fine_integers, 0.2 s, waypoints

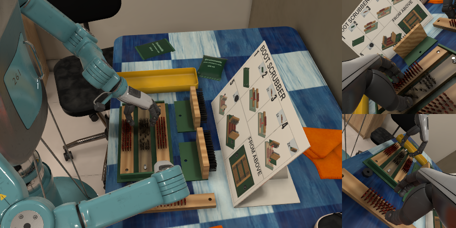R 492 -247 834, 0 1 -100, 1 100 1, 45, tips 15 17 125, 24 77 126, 7 77 126. L 438 -1 843, 0 0 -100, -100 0 0, 45, tips 15 -16 125, 24 -77 126, 6 -77 125. Base. Camera 488 -765 1677, 4 69 -73, 100 -7 -2
49182,-24748,83413,169,31384,151,4524,1480,1682,12457,2420,7722,12593,675,7691,12575,43790,-100,84306,22197,-22208,-23,4531,1456,-1646,12462,2382,-7704,12577,642,-7651,12545,0,0,0

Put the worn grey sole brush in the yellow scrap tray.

49065,-24667,81513,22,31461,17,4279,1480,1782,12457,2420,7522,12593,674,7626,12572,43889,-95,82406,22196,-22206,-28,3862,1556,-2046,12462,2382,-7404,12477,642,-7451,12445,5,20,7
